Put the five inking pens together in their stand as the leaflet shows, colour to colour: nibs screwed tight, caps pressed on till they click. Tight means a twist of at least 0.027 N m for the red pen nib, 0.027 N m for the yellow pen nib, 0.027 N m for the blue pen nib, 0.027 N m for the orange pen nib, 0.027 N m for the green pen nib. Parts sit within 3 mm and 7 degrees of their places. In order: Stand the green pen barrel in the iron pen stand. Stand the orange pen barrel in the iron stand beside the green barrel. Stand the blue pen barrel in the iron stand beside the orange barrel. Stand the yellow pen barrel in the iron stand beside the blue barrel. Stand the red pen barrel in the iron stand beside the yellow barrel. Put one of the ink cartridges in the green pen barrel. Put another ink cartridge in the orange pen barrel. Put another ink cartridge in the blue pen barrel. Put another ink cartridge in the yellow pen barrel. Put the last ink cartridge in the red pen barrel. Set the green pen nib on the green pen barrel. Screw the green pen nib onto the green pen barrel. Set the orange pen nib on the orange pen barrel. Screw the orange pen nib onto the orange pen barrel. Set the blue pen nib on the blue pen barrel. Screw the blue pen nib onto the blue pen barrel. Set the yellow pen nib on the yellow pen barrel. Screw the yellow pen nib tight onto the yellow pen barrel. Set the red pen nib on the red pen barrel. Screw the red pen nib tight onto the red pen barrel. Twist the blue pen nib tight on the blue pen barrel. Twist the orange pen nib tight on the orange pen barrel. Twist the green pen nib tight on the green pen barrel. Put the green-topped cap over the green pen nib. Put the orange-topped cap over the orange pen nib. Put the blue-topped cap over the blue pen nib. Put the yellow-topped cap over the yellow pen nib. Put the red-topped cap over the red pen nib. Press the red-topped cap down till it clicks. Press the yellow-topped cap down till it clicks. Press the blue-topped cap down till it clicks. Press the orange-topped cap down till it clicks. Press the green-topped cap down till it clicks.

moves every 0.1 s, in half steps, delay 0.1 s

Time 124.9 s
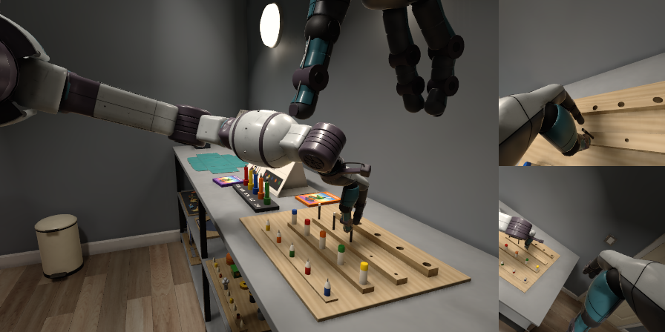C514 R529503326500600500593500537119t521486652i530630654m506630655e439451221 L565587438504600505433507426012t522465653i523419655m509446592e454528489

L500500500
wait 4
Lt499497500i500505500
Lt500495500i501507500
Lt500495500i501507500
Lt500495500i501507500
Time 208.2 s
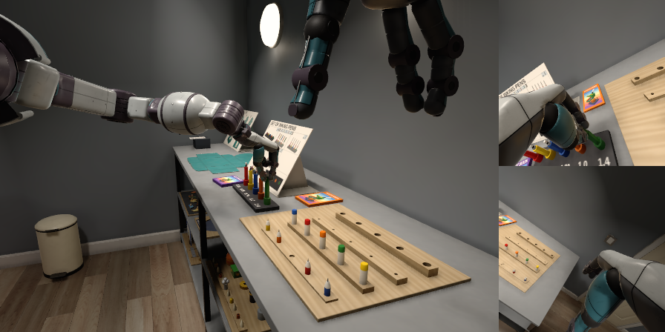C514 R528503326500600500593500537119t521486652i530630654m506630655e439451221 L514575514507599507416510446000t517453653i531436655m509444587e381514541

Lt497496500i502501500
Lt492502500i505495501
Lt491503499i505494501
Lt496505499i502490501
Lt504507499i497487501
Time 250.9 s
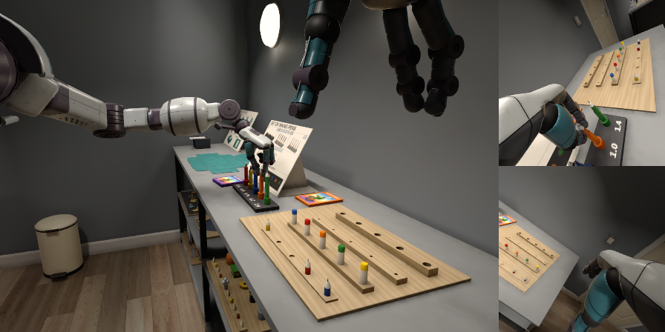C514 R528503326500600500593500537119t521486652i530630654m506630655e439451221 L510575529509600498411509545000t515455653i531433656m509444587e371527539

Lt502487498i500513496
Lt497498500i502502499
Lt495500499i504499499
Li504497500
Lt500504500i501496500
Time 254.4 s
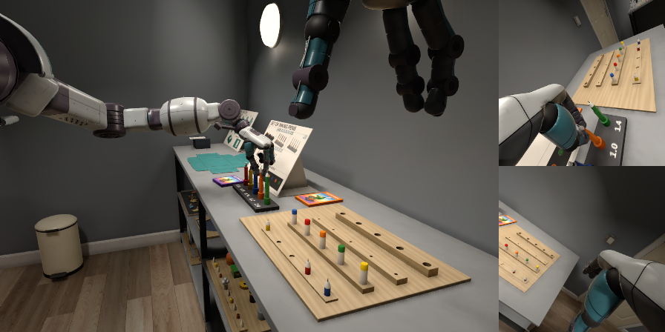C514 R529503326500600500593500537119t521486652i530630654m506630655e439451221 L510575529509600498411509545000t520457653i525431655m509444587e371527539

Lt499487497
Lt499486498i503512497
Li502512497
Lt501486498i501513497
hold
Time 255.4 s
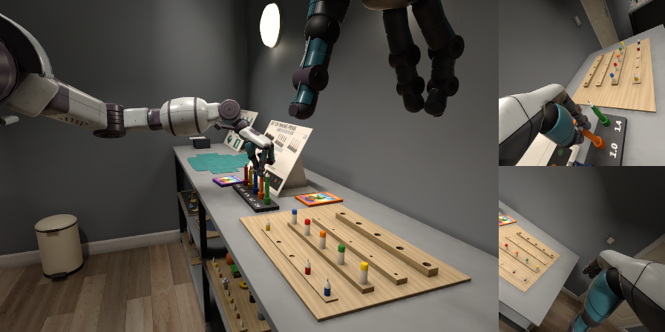C514 R529503327500600500593500537119t521486652i530630654m506630655e439451221 L510575529509600498411509545000t509455653i535436655m509444587e371527539

Lt512507500i490490500
Lt511504500i491494500
Lt507498499i495502499
Lt503492498i499509498
Lt502488498i501512498
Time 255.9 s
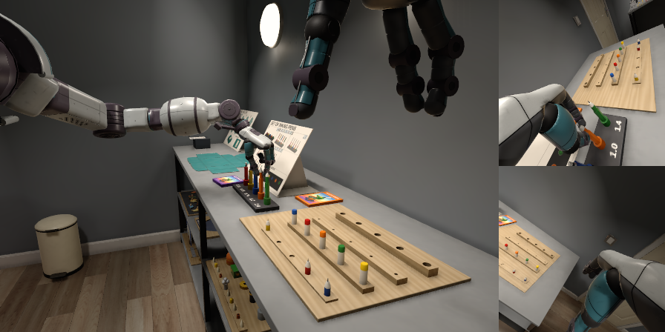C514 R529503326500600500593500537119t521486652i530630654m506630655e439451221 L510575529509600498411509545001t523459653i525429654m509444587e371527539

Lt499488498i502512498
hold
L500502500t498489497i502512496
Lt499488497i503512496
Lt499487497i504512496
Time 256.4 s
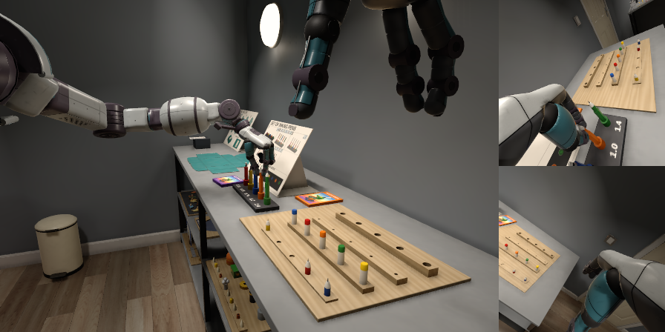C514 R528503326500600500593500537119t521486652i530630654m506630655e439451221 L510575529509600498411509545000t520458653i526432655m509444587e371527539

Lt499486497i504512496
Lt499486497
Lt499486497i501513496
Li501513496
Lt494496499i503504499
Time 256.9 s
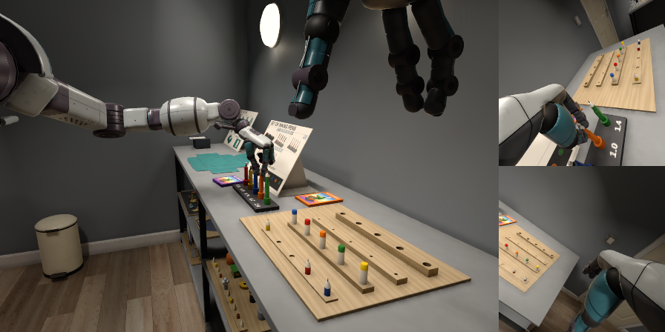C514 R528503326500600500593500537119t521486652i530630654m506630655e439451221 L510575529509600498411509545000t517454654i532435655m509444587e371527539

Lt492499500i504500500
Lt493501500i505497500
L502500500t498502499i502496500
Lt505506499i496493500
L500498500t510508500i490493500
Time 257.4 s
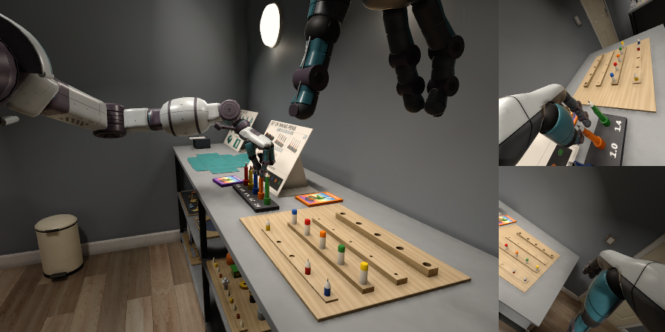C514 R529503327500600500593500537119t521486652i530630654m506630655e439451221 L510575529509600498411509545000t511456653i535432655m509444587e371527539

Lt512506500i489494500
Lt509501500i493500500
Lt505494499i498506499
Lt502488498i501512498
Lt501488497i501512497
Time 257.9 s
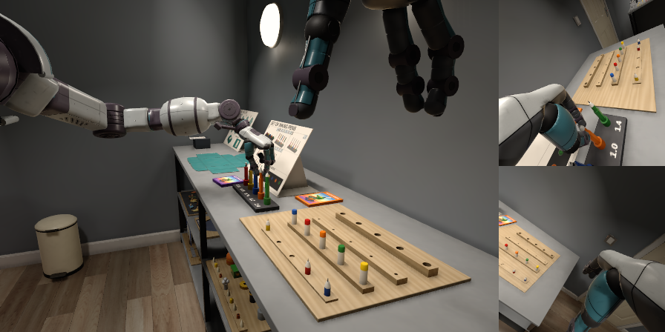C514 R529503327500600500593500537119t521486652i530630654m506630655e439451221 L510575529509600498411509545000t523458653i525430655m509444587e371527539

Lt498489498i501512497
Lt498489497i502511496
Lt498488497i503512496
Lt498488497i504512496
Lt499487497i504512496
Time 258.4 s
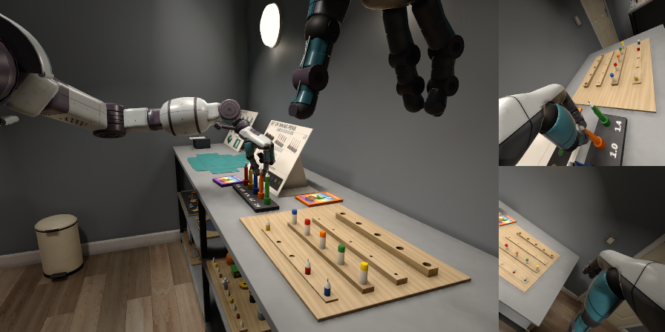C514 R529503326500600500593500537119t521486652i530630654m506630655e439451221 L510575529509600498411509545000t520457653i527431655m509444587e371527539

Lt498486497
Li502513496
Lt498486497
Li500514496
Lt493498499i504500500
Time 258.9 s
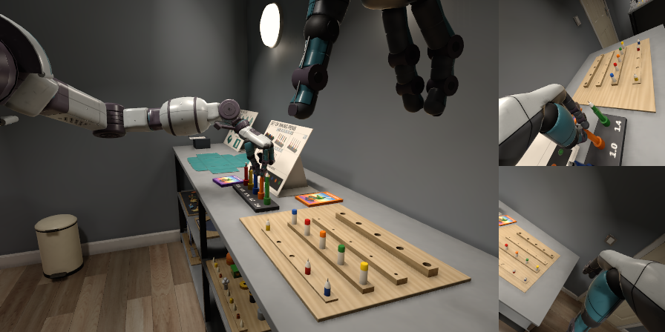C514 R528503326500600500593500537119t521486652i530630654m506630655e439451221 L510575529509600498411509545000t516453653i532437654m509444587e371527539

Lt492501500i506496501
Lt493503500i505493501
Lt500505500i499493501
L500498500t508507500i492493500
Lt512507500i488493500
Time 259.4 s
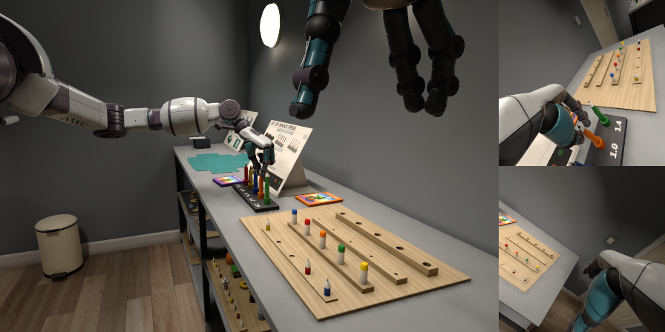C514 R529503326500600500593500537119t521486652i530630654m506630655e439451221 L510575529509600498411509545000t513457653i533430655m509444587e371527539

Lt511503500i491497500
Lt506497499i496503499
Lt503490498i500510498
Lt501487497i501513497
Lt499489497i502512497
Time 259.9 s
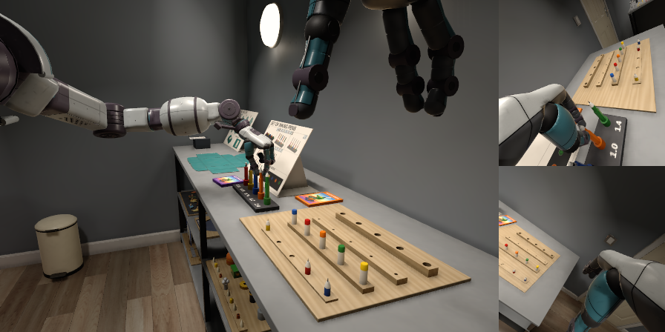C514 R529503327500600500593500537119t521486652i530630654m506630655e439451221 L510575529509600498411509545000t523458653i524430655m509444587e371527539

hold
Lt498489498
Li503511496
Lt498488497
Lt499487497i504512497
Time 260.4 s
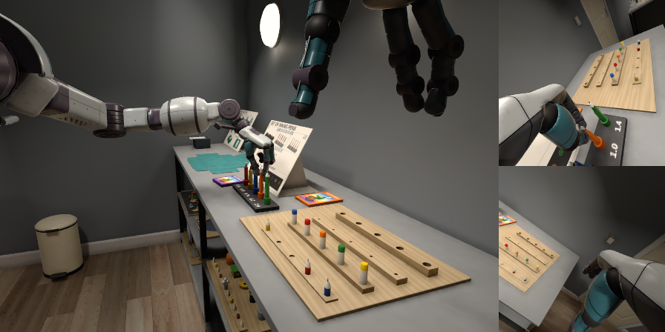C514 R528503326500600500593500537119t521486652i530630654m506630655e439451221 L510575529509600498411509545000t520457654i526431655m509444587e371527539

Lt499487497
hold
Lt498487497i500513496
Lt494498499i502502499
Lt493501499i504499499
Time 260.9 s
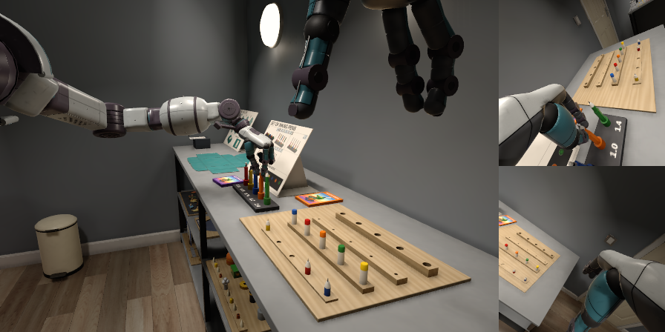C514 R528503326500600500593500537119t521486652i530630654m506630655e439451221 L510574529509600498411509545000t518456654i530433656m509444587e371527539

Lt494502499i504497499
Lt499503500i500495500
Lt504504500i495495500
Lt509504500i492496500
L500500500t509503500i493497500
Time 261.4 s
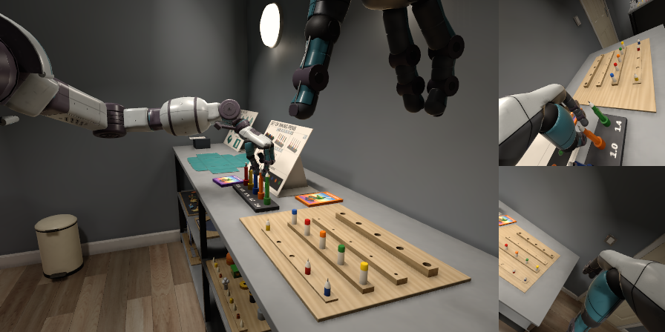C514 R529503326500600500593500537119t521486652i530630654m506630655e439451221 L510575529509600498411509545004t517460653i528427655m509444587e371527539

Lt506499500i496502500
Lt503492499i499508499
Lt501487498i501513498
Lt499488497i502512497
hold
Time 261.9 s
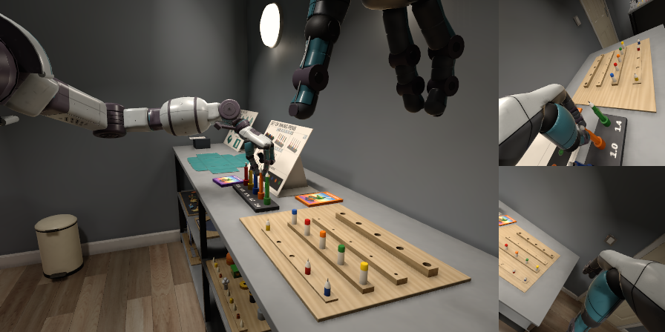C514 R529503326500600500593500537119t521486652i530630654m506630655e439451221 L510575529509600498411509545000t523457653i525431655m509444587e371527539

Lt499489497i502511496
Lt499489497
hold
Lt499489497i502511496
Lt499488497
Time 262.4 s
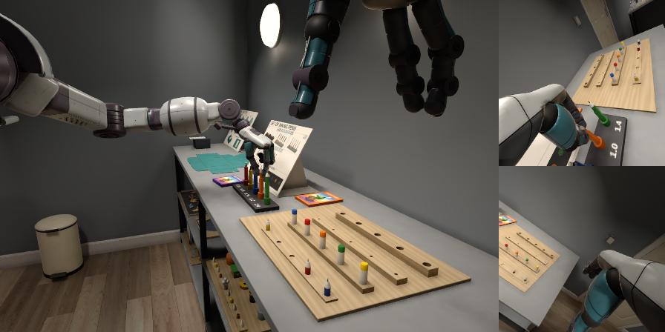C514 R529503326500600500593500537119t521486652i530630654m506630655e439451221 L510575529509600498411509545000t520457653i525431655m509444587e371527539

Li503511496
hold
Lt498499500i501501500
Lt497502500i501498500
Lt496503500i502496500
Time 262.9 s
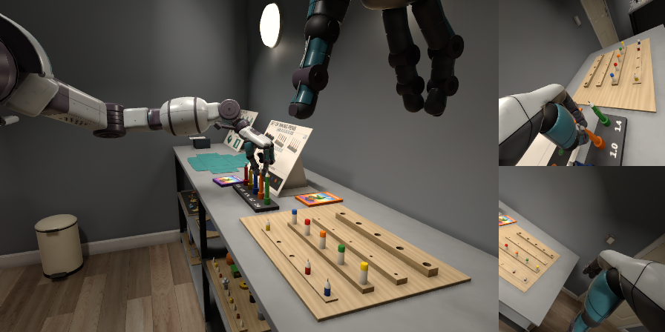C514 R528503326500600500593500537119t521486652i530630654m506630655e439451221 L510575529509600498411509545001t519458654i528430655m509444587e371527539

Lt498503499
Lt502503500i499497500
Lt504502500i496498500
Lt505501500i495499500
Lt504499500i497501500
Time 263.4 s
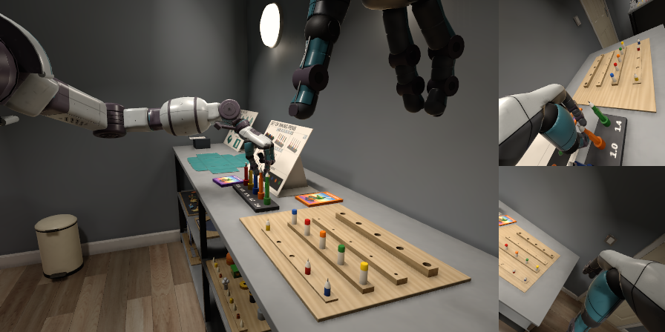C514 R529503326500600500593500537119t521486652i530630654m506630655e439451221 L510575529509600498411509545006t521462653i526426655m509444587e371527539

Lt503494499i499506499
Lt502489498i501512498
Lt501487497i501513497
Lt498489497i502512497
hold
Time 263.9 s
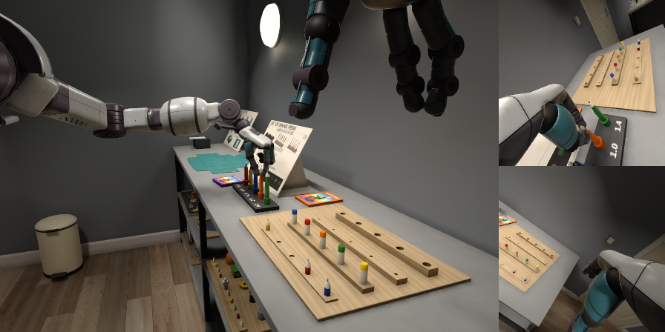C514 R529503326500600500593500537119t521486652i530630654m506630655e439451221 L510575529509600498411509545000t523458653i524431655m509444587e371527539

hold
hold
hold
Lt500489497
Li502511496
hold
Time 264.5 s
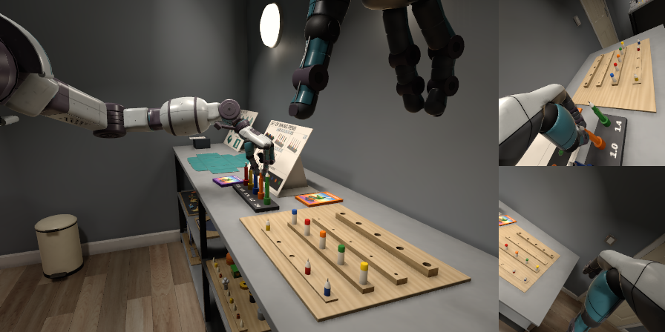C514 R529503326500600500593500537119t521486652i530630654m506630655e439451221 L510575529509600498411509545000t521458653i525431655m509444587e371527539

hold
Lt499501500i501498500
Lt499504500i502495500
hold
Lt500503500i500497500
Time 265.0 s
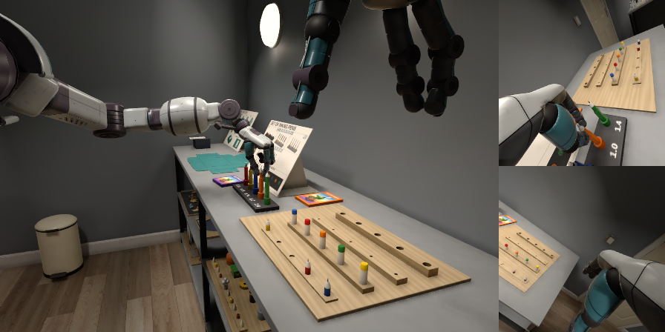C514 R529503326500600500593500537119t521486652i530630654m506630655e439451221 L510575529509600498411509545004t520461653i527427655m509444587e371527539

Lt501501500i498499500
Lt502501500i497500500
Lt502499500i498501500
Lt502496499i500504499
Lt502491498i501509498
